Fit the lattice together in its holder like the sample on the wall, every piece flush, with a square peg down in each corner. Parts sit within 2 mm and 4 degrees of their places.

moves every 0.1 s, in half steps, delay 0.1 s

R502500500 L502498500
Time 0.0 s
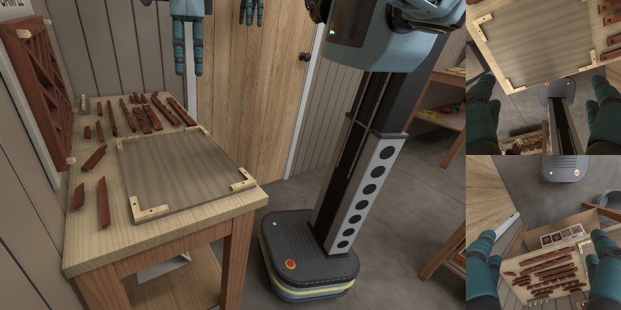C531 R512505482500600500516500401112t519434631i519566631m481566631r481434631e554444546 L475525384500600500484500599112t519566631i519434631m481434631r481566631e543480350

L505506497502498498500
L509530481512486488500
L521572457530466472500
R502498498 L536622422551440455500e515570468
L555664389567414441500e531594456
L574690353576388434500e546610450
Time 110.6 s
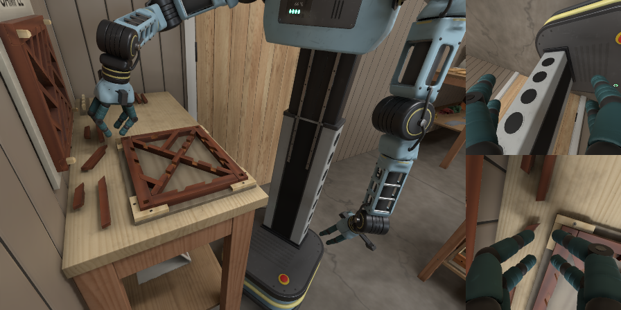C531 R419571393475597498570519569020t519482631i519518631m481517631r481483631e443504466 L607666400505580560420539455112t519566631i519434631m481434631r481566631e599547378

R394524627477530490500
R414532604481526492500
R439534578485520494500
R466524544
R486512521
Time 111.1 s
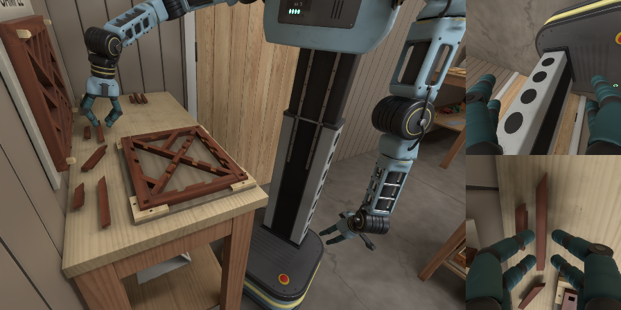C531 R399578416480597488583523551019t519482631i519518631m481517631r481483631e444495485 L607666400505580560420539455112t519566631i519434631m481434631r481566631e599547378

hold
R501500502
hold
hold
R496512495498500501500
R492522493
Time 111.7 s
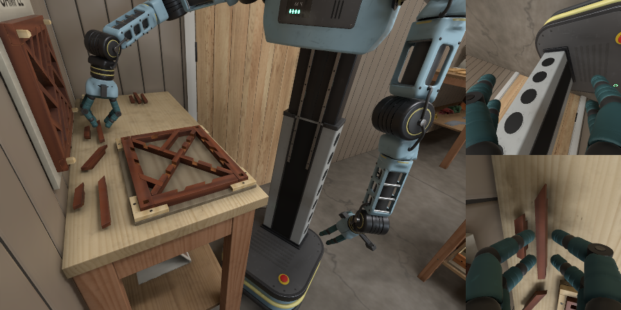C531 R399578417480597488583524550019t519482631i519518631m481517631r481483631e444495485 L607666400505580560420539455112t519566631i519434631m481434631r481566631e599547378

R492526493
R498520497
R510512503
R523504510
R529500515
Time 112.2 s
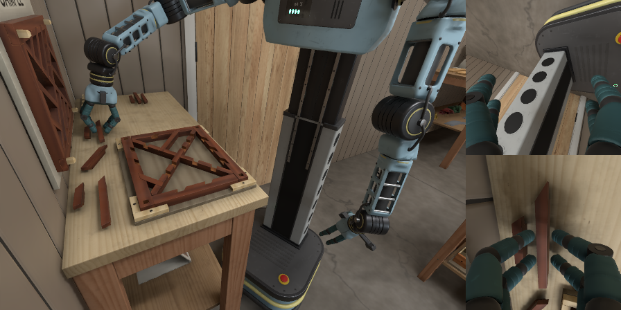C531 R398583416480597487583524550019t519482631i519518631m481517631r481483631e444498483 L607666400505580560420539455112t519566631i519434631m481434631r481566631e599547378

R532498518
R533498520
R532498518
R532498518
R531500517
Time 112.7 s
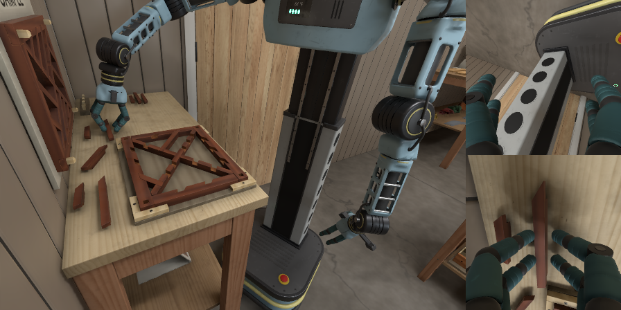C531 R404583419479597487583525550019t519482631i519518631m481517631r481482631e445495487 L607666400505580560420539455112t519566631i519434631m481434631r481566631e599547378

R523500513
R515498509
R505492504
R502484499
R499472498
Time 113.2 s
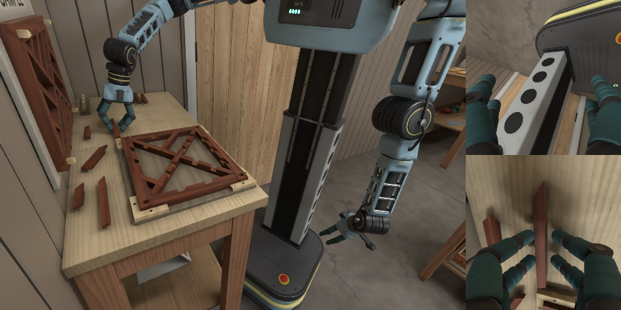C531 R407582422479597487583524550019t519482631i519518631m481517631r481482631e446493490 L607666400505580560420539455112t519566631i519434631m481434631r481566631e599547378

R502466499
R503472500
hold
R502492499
hold
